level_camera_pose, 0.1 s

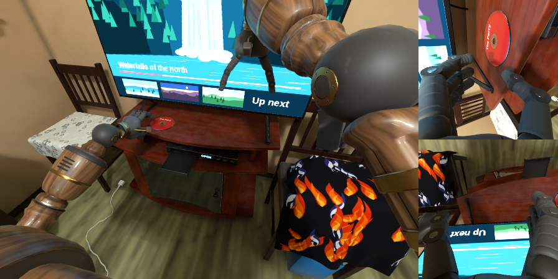R 114 205 512, 0 100 0, -97 0 26, 126, tips 0 -75 145, 23 74 147, 0 74 147, -23 74 147. L -288 436 650, 21 40 89, -9 91 -39, 45, tips 0 32 145, 23 -31 146, 0 -31 146, -23 -31 146. Camera 1147, 0 63 77, 100 0 0
R529551378500600500403500526126t500500500i500500500m500500500r500500500 L428609412521540589491591461045t500500500i500500500m500500500r500500500

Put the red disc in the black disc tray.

L432608418519553583488585448046t500501500
